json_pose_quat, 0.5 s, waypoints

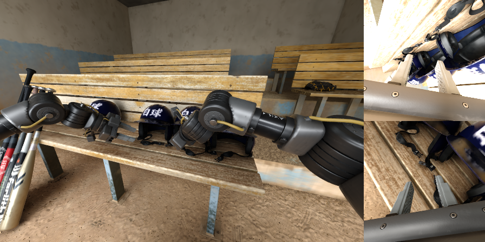R 606 201 122, 62 54 -57, 78 -41 47, 42. L 570 400 126, 63 -54 -56, 78 42 47, 43. Head 18 20. Camera 139 29 380, 89 29 -34, 31 -95 0
{"right": {"position": [0.606, 0.201, 0.122], "rotation": [0.025, -0.700, -0.542, -0.464], "gripper": 0.042}, "left": {"position": [0.570, 0.400, 0.126], "rotation": [0.466, 0.539, 0.701, -0.024], "gripper": 0.043}, "head": [0.313, 0.348]}

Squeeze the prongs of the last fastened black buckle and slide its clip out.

{"done": true}
